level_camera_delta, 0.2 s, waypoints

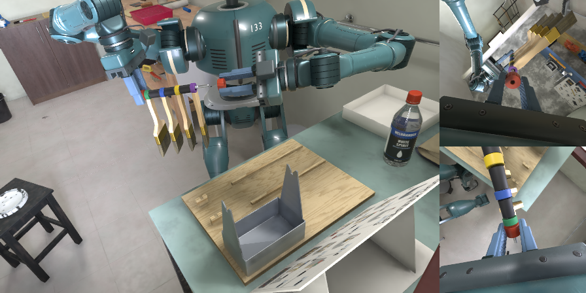R -228 319 644, 13 99 -5, -17 -2 -98, 23. L -25 298 615, -98 11 17, -8 57 -82, 26. Base. Camera 1433, -8 61 79, 99 13 0

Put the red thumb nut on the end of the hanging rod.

R500499500500500500477 L491497499500500500474 B500500500
